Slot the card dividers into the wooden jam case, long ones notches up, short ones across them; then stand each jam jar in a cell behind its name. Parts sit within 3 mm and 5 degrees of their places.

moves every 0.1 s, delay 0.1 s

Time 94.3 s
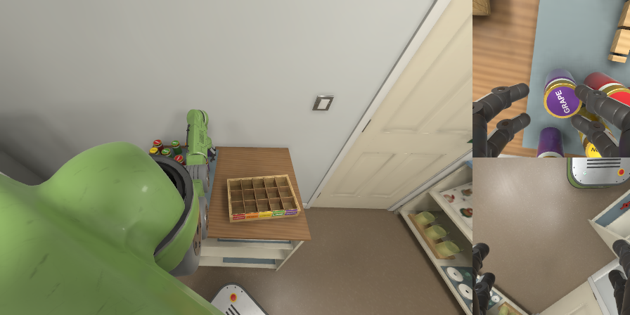C547 R629655235500600500426500567126t518426647i518574647m482574647r482426647e561620212 L458676413501600499400501491047t519532646i518469646m482469646r482531646e466619337 E542547

L497498502
L501499499
hold
L500499498
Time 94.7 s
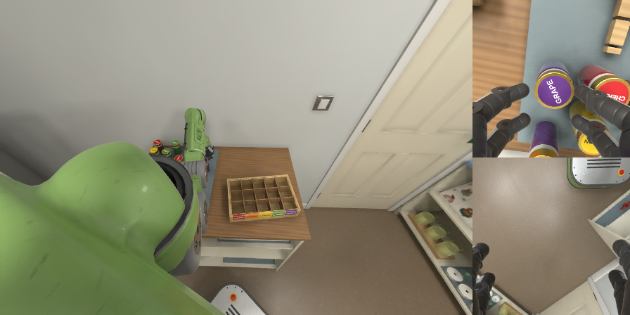C547 R629655235500600500426500567126t518426647i518574647m482574647r482426647e561620212 L457676414501600500400501491047t519532646i518469646m482469646r482531646e466618337 E542547

L499502495
L498505492500500501500
L498508493
L499510496t500498500i500502500m500502500r500498500
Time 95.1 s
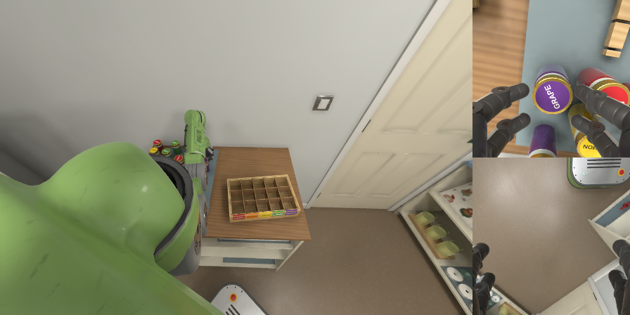C547 R629655235500600500426500567126t518426647i518574647m482574647r482426647e561620212 L456679412500600500400500491047t519532646i518469646m482469646r482531646e466620335 E542547

L500511499t500496500i500505500m500504500r500496500
L501510499t500496500m500504500
L501506499t500496500i500504500m500504500r500496500
L500502499t500496500i500504500m500504500r500496500
